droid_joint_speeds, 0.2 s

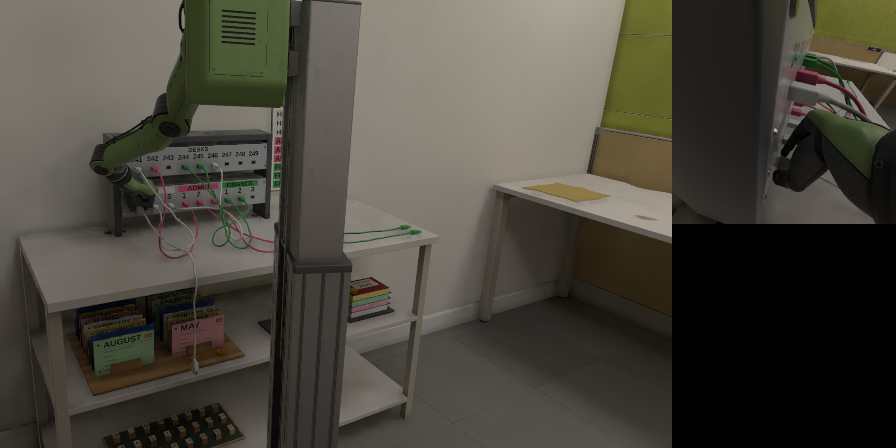R joints 14 41 36 -77 151, 272 -673 841, 11 -39 -91, -95 -30 2, 12, tips 14 28 124, 15 66 125, 6 44 69, -10 40 65. Torso joints 857. Base. Camera 126 1091 1352, -25 -92 -30, -97 24 7

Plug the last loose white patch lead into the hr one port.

[0.00, 0.00, -0.01, 0.00, 0.00, 0.88, 0.000, 0.000, 0.000, 0.000, 0.000, 0.000, 0.002, 0.000, 0.007, 0.000, 0.000, 0.000, 0.000, 0.000, 0.000, 0.00]
